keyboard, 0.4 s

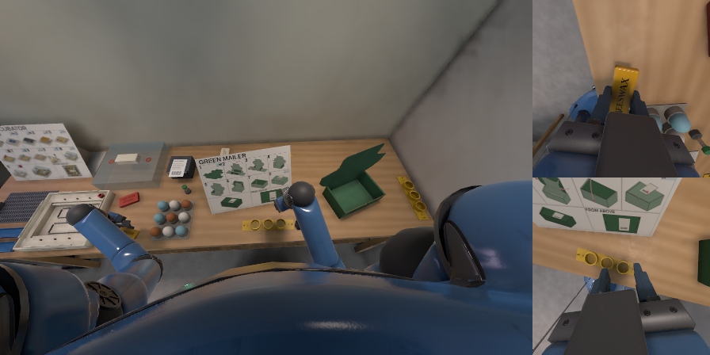R 67 664 287, -14 95 28, 89 0 45, 44. L -620 798 209, -1 100 0, 22 0 98, 35. Base. Camera 868, 0 85 53, 100 0 0

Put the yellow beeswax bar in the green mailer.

L> d10 r53 s3 i1 e6 j1 x5
